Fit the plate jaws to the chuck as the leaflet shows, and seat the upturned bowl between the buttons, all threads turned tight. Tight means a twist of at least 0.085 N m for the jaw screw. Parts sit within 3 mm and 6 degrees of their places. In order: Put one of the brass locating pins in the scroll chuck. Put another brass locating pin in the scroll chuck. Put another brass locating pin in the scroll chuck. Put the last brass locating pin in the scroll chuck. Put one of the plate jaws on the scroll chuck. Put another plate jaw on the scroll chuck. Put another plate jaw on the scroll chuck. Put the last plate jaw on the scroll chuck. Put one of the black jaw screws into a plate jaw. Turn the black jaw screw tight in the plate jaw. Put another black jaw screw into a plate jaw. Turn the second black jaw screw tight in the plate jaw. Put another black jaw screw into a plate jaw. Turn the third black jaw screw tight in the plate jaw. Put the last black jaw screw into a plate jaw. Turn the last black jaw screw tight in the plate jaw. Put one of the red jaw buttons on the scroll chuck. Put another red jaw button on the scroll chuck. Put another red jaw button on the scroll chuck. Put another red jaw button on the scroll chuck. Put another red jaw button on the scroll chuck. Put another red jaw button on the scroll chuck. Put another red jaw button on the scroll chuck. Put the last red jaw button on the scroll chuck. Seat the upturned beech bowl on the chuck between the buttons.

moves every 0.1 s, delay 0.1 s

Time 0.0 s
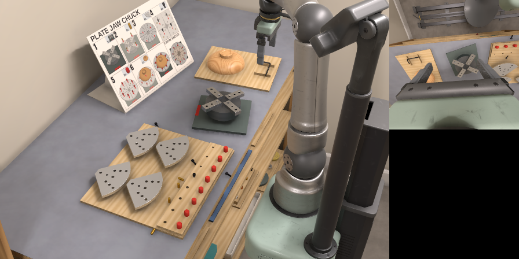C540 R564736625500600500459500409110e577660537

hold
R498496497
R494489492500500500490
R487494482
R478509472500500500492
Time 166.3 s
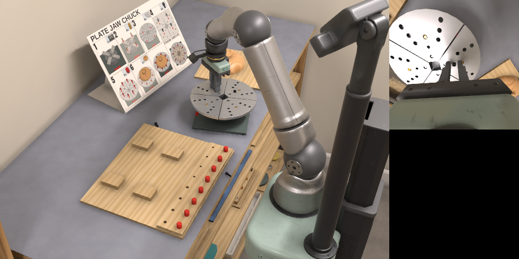C540 R523779635500600500440500580017e543675558

R500500500499448500500
R500500500500448500500
R500499499500448500500
R500500500500449500500
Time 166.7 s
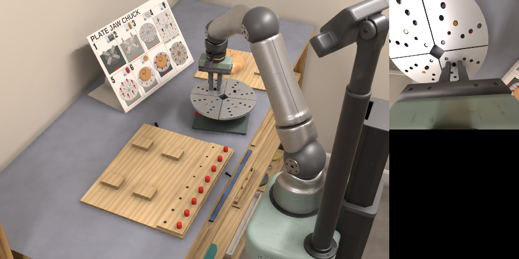C540 R523779635500600500401500512017e549674561

R500500500500449500500
R500500500499448500500
R500500500499448500500
R500500501500449500500
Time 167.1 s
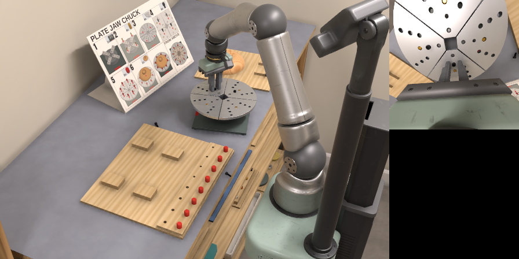C540 R523779634500600500428500431017e555673564

R500499500500449500500
R500500500500448500500
R500500500500448500500
R500500500500448500500
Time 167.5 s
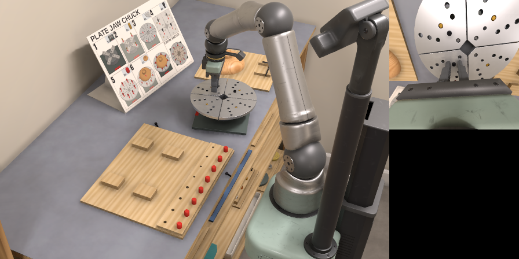C540 R523779635500600500499500400017e559673566

R500500500500448500500
R500500500500449500500
R500500500500449500500
R500500500500448500500
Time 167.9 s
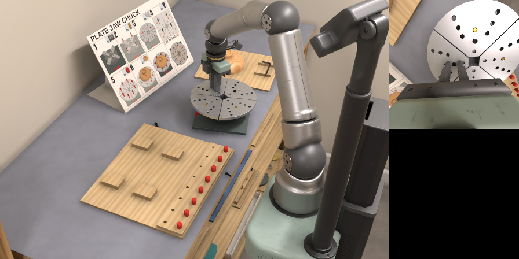C540 R523779634500600500570500429017e564673569

R500500500499448500500
R500500500499448500500
R500500500500452500500
R501500500500471500500
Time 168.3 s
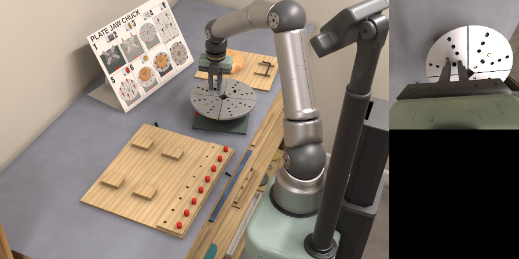C540 R523779635500600500600500491017e567674571

R500500500500490500500
hold
R500500500500500501483
hold
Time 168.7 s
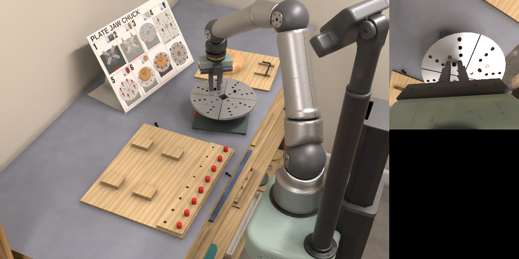C540 R523779635500600500598500517017e569674572

R500500500500501500500
hold
R500500500500504500500
R500500500500522500500
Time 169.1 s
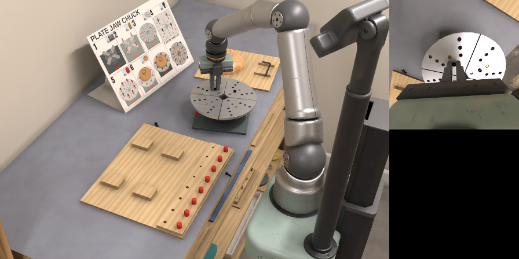C540 R523779635500600500599500517009e569674572

R500500500500542500500
R500500500500551500500
R500500500500553500500
R500500500500553500500
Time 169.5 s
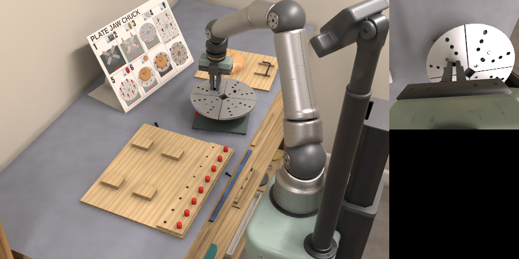C540 R523779635500600500593500464009e566673570

R500500500500553500500
R500500500500553500500
R500500500500553500500
R500500500500553500500
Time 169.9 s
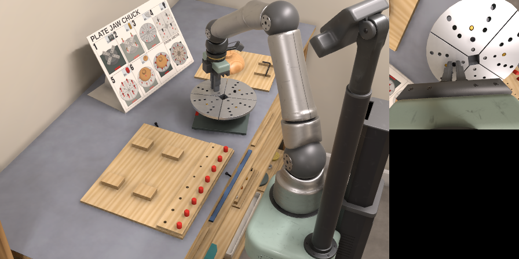C540 R523779635500600500538500407009e561673567

R500500500500552500500
R500500500500552500500
R500500500500553500500
R500500500500553500500
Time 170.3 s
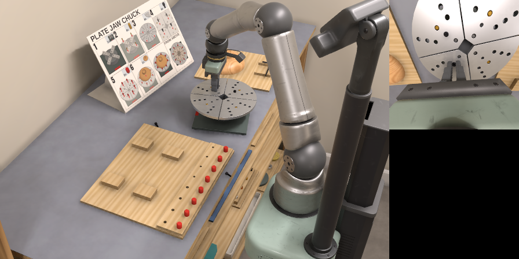C540 R523779635500600500459500409009e556673565

R500500500500553500500
R500500500500553500500
R500500500500553500500
R500500500500553500500
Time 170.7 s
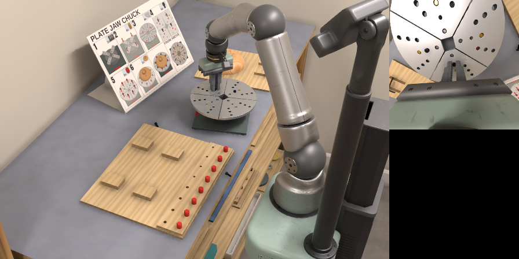C540 R523779635500600500403500476009e550673562

R500500500500553500500
R500500500500553500500
R500500500500553500500
R500500500500553500500
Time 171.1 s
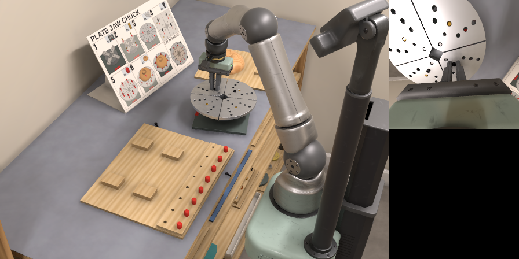C540 R523779635500600500411500545009e546674560

R500500500500553500500
R500501500500553500500
R500501500500553500500
R500501500500554500500e488504496
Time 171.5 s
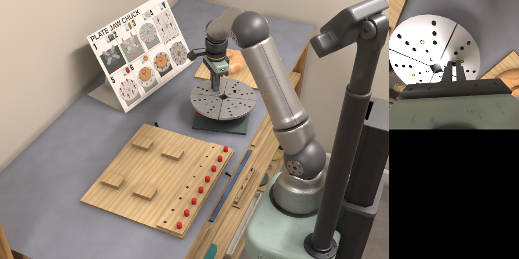C540 R523779635500600500471500596009e540676557

R500501500500554500500
R500501500500553500500
R500501500500549500500
R500501500500531500500
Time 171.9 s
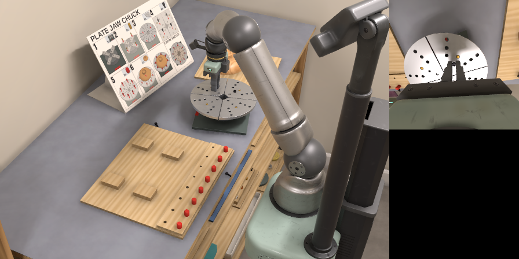C540 R523779635500600500557500582009e533679554

hold
hold
hold
R500501499500500500511
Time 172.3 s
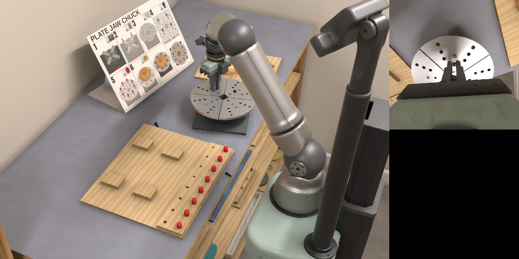C540 R523779635500600500571500570009e532679554

hold
hold
hold
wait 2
R501489498500498500500
